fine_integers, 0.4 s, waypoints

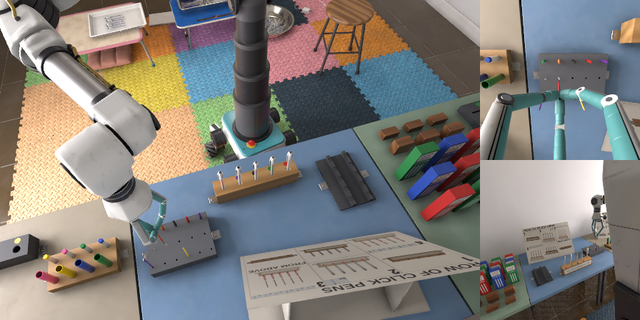R 527 -508 917, 0 0 -100, 62 79 0, 0, tips 0 -6 199, 5 3 200, -7 4 199. Camera 827 -406 1556, -50 20 -84, 43 90 -4
52665,-50760,91736,-10289,-29674,-30,12,0,-632,19941,491,267,19976,-653,362,19937

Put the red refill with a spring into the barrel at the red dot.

52646,-50685,90364,-10285,-29679,-28,42,0,-459,19879,260,104,19913,-365,199,19818
